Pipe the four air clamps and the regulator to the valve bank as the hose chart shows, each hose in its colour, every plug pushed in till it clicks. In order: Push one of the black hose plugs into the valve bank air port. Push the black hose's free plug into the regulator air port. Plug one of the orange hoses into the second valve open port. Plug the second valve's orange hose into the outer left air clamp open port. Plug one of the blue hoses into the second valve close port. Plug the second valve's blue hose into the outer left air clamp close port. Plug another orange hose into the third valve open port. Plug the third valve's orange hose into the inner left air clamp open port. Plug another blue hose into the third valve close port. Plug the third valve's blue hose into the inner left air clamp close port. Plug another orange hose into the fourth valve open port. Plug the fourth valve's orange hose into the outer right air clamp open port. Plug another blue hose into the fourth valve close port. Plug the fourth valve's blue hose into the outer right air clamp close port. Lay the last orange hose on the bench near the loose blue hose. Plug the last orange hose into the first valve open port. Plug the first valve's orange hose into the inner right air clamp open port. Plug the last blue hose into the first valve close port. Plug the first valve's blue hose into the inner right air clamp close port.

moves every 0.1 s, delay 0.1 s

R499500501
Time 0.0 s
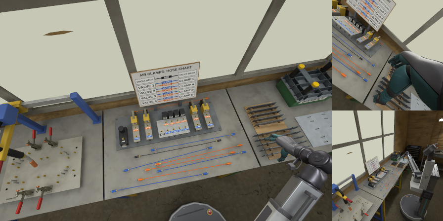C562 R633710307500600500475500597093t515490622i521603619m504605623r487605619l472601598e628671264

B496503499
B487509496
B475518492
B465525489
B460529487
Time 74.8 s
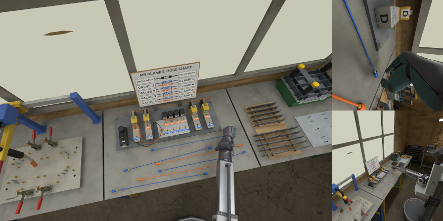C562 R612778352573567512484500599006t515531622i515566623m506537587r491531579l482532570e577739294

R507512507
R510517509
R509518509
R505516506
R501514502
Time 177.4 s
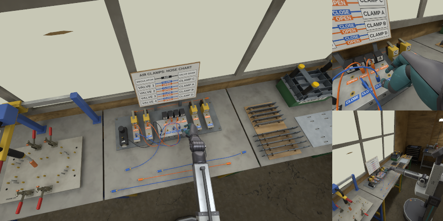C562 R529762357448578534553499585004t515531622i516565623m507534582r492530575l482531567e545723289

R528468489498487488500m499502504r500501502l500501502
R514463489498489493500l500501502
R498460487499491499500l500501502
R480467483499491502500
R466479478499491502500
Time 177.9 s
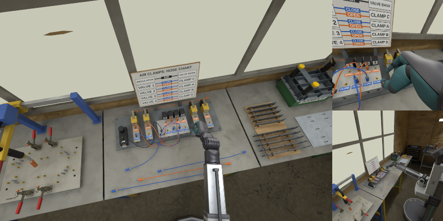C562 R536743349452585522535496594005t515530622i516565623m506536587r492531578l482532570e551705286

R457490474499492503500
R454498472500492503500
R453501472499492503500
R453502471499492503500
R454502471499492504500
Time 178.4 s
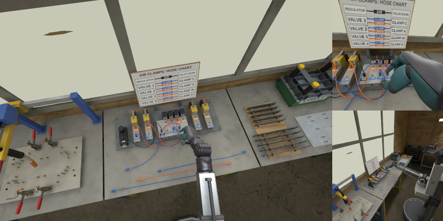C562 R512739335446583513520498598005t515530622i516565623m506536587r492531578l482532570e536704275

R454503472499493504500
R454506472499492503500
R454509472499492503500
R455512472499492503500
R456515473499492503500
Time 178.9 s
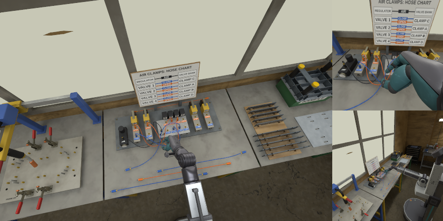C562 R486742320441580505507499600005t515530622i516565623m506536587r492531578l482532570e520708264

R456518473499492503500
R457519474499492503500
R457519474499492503500
R458520474499492503500
R458521474500492503500
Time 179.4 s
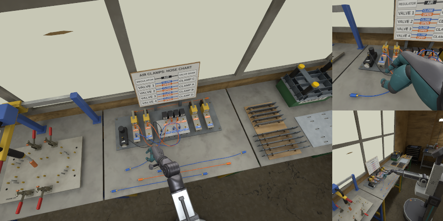C562 R461752305437577495492500600005t515530622i516565623m506536587r492531578l482532570e505718256

R460524475500493503500
R465529479499493503500
R472533483499494503500
R479536487499494502500
R485535491499495502500
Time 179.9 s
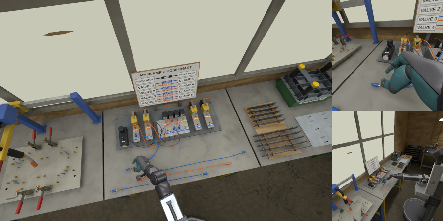C562 R442767294434574486480500598005t515530622i516565623m506536587r492531578l482532570e494732252

R490527494500497502500
R494517496500498501500
R498507499
hold
R501500501
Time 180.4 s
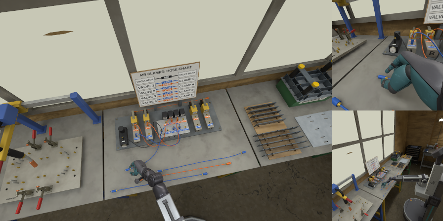C562 R437777291434573483475500597005t515530622i516565623m506536587r492531578l482532570e492740252

hold
hold
R497504502500499500500
R492509504
R488513507500498500500
R486515507
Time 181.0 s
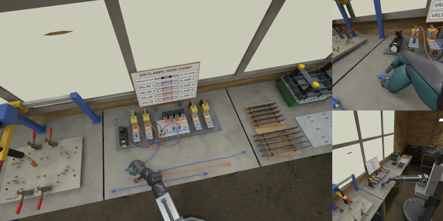C562 R434781293434573482473500596005t515530622i516565623m506536587r492531578l482532570e489743254

R490516505499499500500
R496514502
R500510501500500500500
R501508501
R501506501
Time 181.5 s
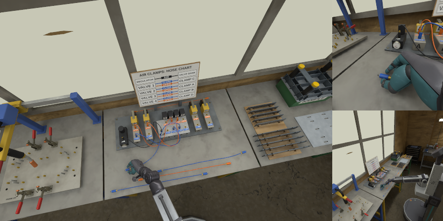C562 R431788294434573481472500596005t516530622i516565623m506536587r492531578l482532570e486748256

R501505501
R501505500
Rt498503499i500498499
Rt498509497i500492498m500499496r500499497l501499498
Rt499514495i501485497m501498496r500499496l501499496
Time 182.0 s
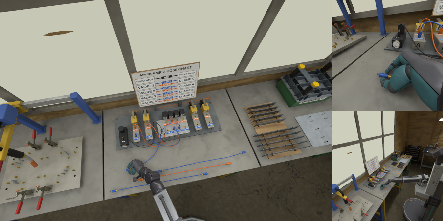C562 R432788294434573481473500596002t517534621i516565622m506536586r492531578l482532570e486749256

Rt500515494i502482495m501498496r500499496l502499496
Rt500509497i501488497m500498496r500499496l502499496
Rt500510497i502486496m500498496r500499496l501500496
Rm500499496r500499496l501499496
Rm500499496r500499496l501499496
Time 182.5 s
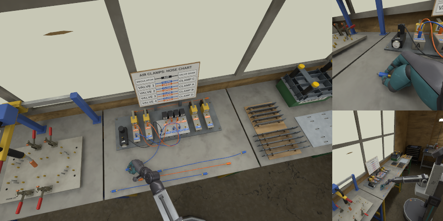C562 R432788294434573482473500596000t517538620i517562622m507533579r492529572l484531562e487749256

Ri501486496m500499496r500499496l501500496
R499503500t500510496m500499496r500499496
Rm500499496r500499496
R500502500m500500496r500500496l500500498
hold
R500500500
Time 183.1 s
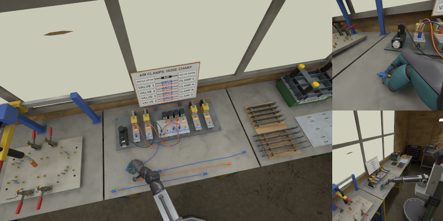C562 R432788294434573481473500596000t517538620i516562622m507532572r492528566l484531557e486749256

R500498500t500509497i502487497m500501498r500501498
R500493501
R501486501500500499500t500505498i501493498r499501498
R502478501502498497500t500503499i500499500l500500501
R502471502505497494500m500500502l500500502
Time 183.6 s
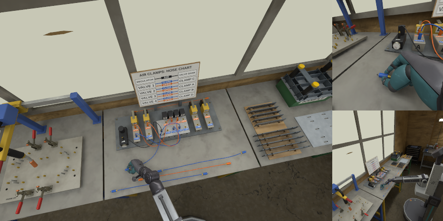C562 R431784294435574481472500596000t516536621i516560622m507533570r492529565l483531556e486743256

R503467503508496490500t501505499m500500503r500501500l500500503
R504464504510494487500t501508499i501495499
R505463507511493486500m500500502l501500503
R507464509511494486500t501507498i501493499
R508466511511494486500i500494499
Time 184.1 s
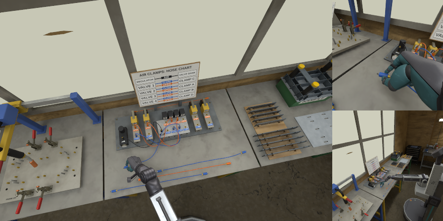C562 R434766296455588489462492592000t516537622i517561622m507533573r492530566l483530559e483723256

R509467513511493486500r499500499
R509468515511493486500
R510470516511494486500
R512475518512494486500r500500499
R513479520512494486500
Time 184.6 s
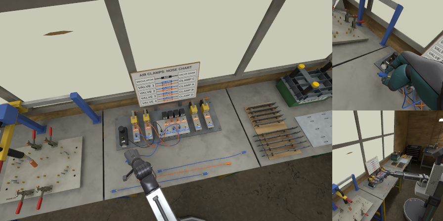C562 R440749304480598504449486585000t516537621i516561622m507533574r492530566l483530559e480706259

R514484522511494485500t501509497i501493499r500500498
R516488523511494486500t501510496i501492498m500500498r500500497l501501500
R517493526511494486500t501509497i501493499l501501499
R518497528511494486500t501510496i501491498m500500497
R519499529511494486500t501511496i501489498
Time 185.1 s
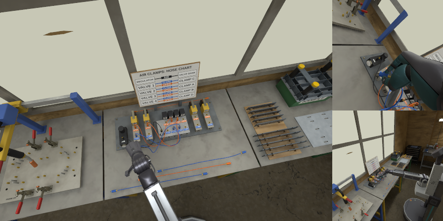C562 R449743317506597523436486575000t516538621i516561622m507533572r492530565l483531558e479701266

R520500530512494486500t501512495i502488497r500499498
R518501530512494486500t502514494i502487497
R516502531511494486500t502515493i502487496
R513503534511494485500l501500500
R510504535512494485500i502486496
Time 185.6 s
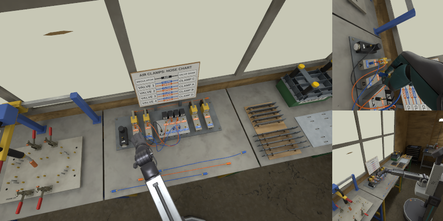C562 R460743333527586543424492565000t517539621i516561622m507533570r492529564l483531557e480704275

R507506534512494486500t501513494
R505510532511494487500
R503518526508495490500
R502526518505497495500
R502532509503499498500
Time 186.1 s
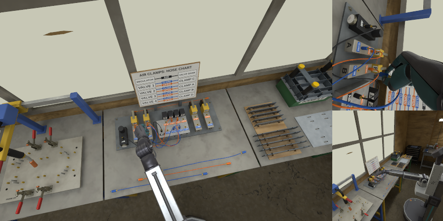C562 R463748350540570559417500556000t517539621i516562622m507533570r493529564l483531557e478714285

R501532503t501509497i502490498m500500499
R501526500t500505499i501494499m501500500l500500501
R501517500m500500502r499501500l500500502
R501508500t500506498m500500503
Rr499501500l501500503
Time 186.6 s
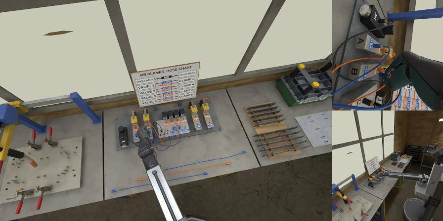C562 R464762351541568561417500556000t516538622i516561622m507533571r492529565l482531558e478725285

hold
hold
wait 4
R502500501
hold
hold
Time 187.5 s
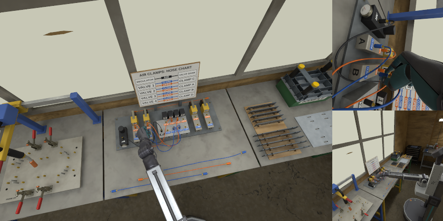C562 R464762351541568561417500556000t516538622i516561622m507533573r492530566l483531559e479725285

hold
R500505500499500499500
R499510500498500497500
R499512501498500497500
R500512501499500497500
